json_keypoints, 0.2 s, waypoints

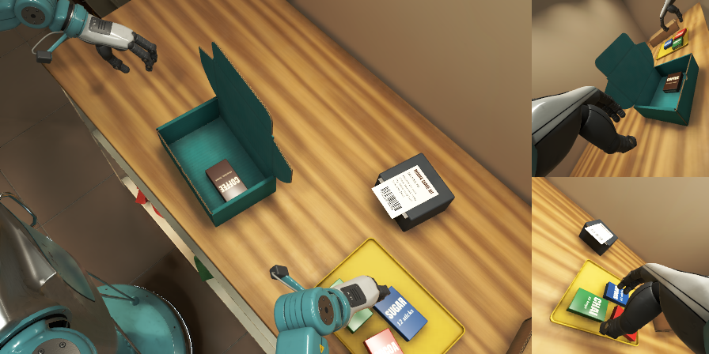R 450 -417 907, -1 -3 -100, 94 -34 0, 68, tips 15 5 125, 21 88 125, 4 89 125. L 502 229 952, 17 -19 -97, -66 71 -26, 40, tips 15 -19 125, 21 -74 125, 4 -75 125. Base. Camera 217 -461 1858, 29 31 -90, 71 -71 -2
{"right": {"points": [451.7, -414.2, 1027.3, 409.0, -402.5, 907.4, 491.9, -432.3, 907.3], "thumb": [15.3, 5.3, 124.7], "index": [21.4, 88.3, 125.4], "middle": [3.8, 88.6, 125.4]}, "left": {"points": [481.5, 251.9, 1068.3, 482.5, 249.8, 944.7, 521.9, 207.3, 960.3], "thumb": [15.3, -19.1, 124.7], "index": [20.7, -73.7, 125.1], "middle": [4.2, -74.6, 125.4]}, "base": [0.0, 0.0, 0.000]}

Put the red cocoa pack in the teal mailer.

{"right": {"points": [452.5, -467.7, 1026.4, 411.3, -453.2, 906.2, 493.3, -484.8, 906.5], "thumb": [15.3, 5.1, 124.7], "index": [21.4, 88.9, 125.4], "middle": [3.8, 88.5, 125.4]}, "left": {"points": [481.6, 251.8, 1068.4, 482.4, 250.0, 944.6, 522.2, 207.1, 960.3], "thumb": [15.5, -19.5, 124.6], "index": [21.0, -73.2, 124.9]}}
